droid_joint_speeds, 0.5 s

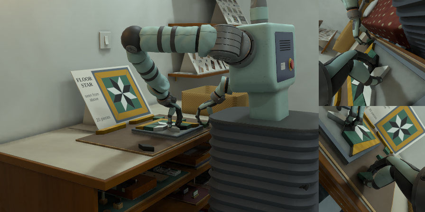R joints 29 61 -64 139 36 -91 103, 328 -177 29, 0 0 -100, 99 16 0, 21, tips 13 22 104, 20 56 105, 6 56 105. L joints 94 41 -113 107 106 -17 -21, 378 12 52, 0 0 -100, 7 100 0, 40, tips 13 -13 104, 20 -66 105, 5 -66 106. Torso joints 268. Base. Camera -441 1390 423, 54 -83 -18, -84 -54 0

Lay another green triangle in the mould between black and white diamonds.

[0.07, 0.03, 0.08, 0.13, 0.21, -0.17, 0.06, 0.92, 0.000, 0.000, 0.000, 0.001, -0.002, 0.000, 0.000, 0.000, 0.000, 0.07, 0.29, -0.15, 0.24, -0.15, 0.12, 0.07, 0.49, 0.000, 0.000, 0.000, 0.000, 0.000, 0.000, 0.002, 0.001, 0.000, 0.000, 0.000, 0.000, 0.000]
